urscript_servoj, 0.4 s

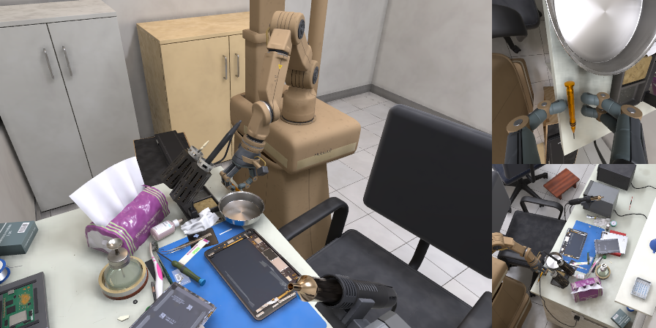R joints 55 37 116 127 -19 -87, 221 -320 757, -2 -39 -92, 3 -92 39, 17, tips 0 -17 109, 10 15 109, -10 15 110. Torso joints 334. Camera 892 -659 1337, -73 40 -55, 49 87 0
servoj([0.9514, 0.6456, 2.0181, 2.2169, -0.3329, -1.5162])
rq_move(213)
set_thumb([0.000, -0.017, 0.109])
set_index([0.010, 0.015, 0.109])
set_middle([-0.010, 0.015, 0.110])
set_torso([0.334])

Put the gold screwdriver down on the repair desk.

servoj([0.9169, 0.5540, 2.0521, 2.3675, -0.3895, -1.6136])
rq_move(215)
set_thumb([0.000, -0.016, 0.109])
set_index([0.010, 0.015, 0.110])
